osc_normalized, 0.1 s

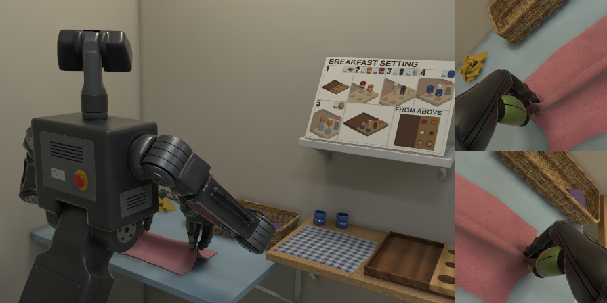R 379 -38 66, -14 0 -99, 99 2 -14, 0, tips 15 38 125, 22 52 126, 3 50 125, -13 47 122, -28 49 110. L 373 191 63, -15 0 -99, -99 -1 15, 0, tips 15 -38 125, 22 -53 126, 3 -51 125, -13 -47 122, -27 -49 109. Base. Camera -708 -872 707, 81 53 -23, 55 -83 2

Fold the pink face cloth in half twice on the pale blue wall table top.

[-0.024, -0.007, 0.064, 0.007, 0.028, -0.001, 1.00, 0.000, 0.000, 0.000, 0.000, 0.000, 0.000, 0.000, 0.000, 0.000, 0.000, 0.000, 0.000, 0.000, 0.000, 0.000, -0.022, -0.003, 0.064, -0.008, 0.030, 0.000, 1.00, 0.000, 0.000, 0.000, 0.000, 0.000, 0.000, 0.000, 0.000, 0.000, 0.000, 0.000, 0.000, 0.000, 0.000, 0.000, 0.000, 0.000, 0.000]
